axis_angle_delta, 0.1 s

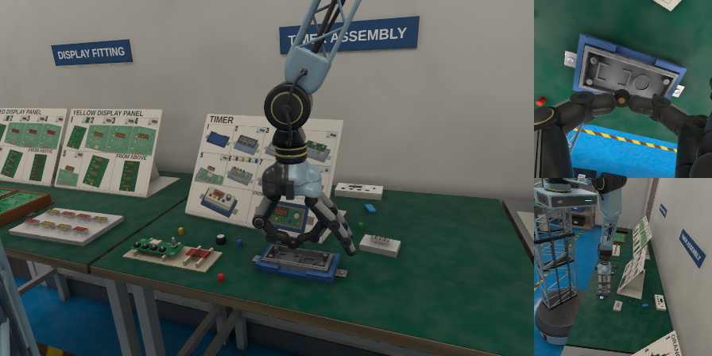R 439 87 845, 0 0 -100, 80 -60 0, 14, tips 0 -21 158, 30 110 168, 0 16 160, -30 111 167. Base. Camera 86 -453 1216, 46 82 -34, 86 -50 -5

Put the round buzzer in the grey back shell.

position: 2.2 -1.4 -1.0; rotation: 0.00 0.00 -1.00 11.5; gripper: 0.0; thumb: 0.0 0.2 -0.1; index: 0.0 0.0 0.0; middle: 0.0 -0.4 -0.2; ring: 0.0 0.0 0.0
base: 0.0 0.0 0.0
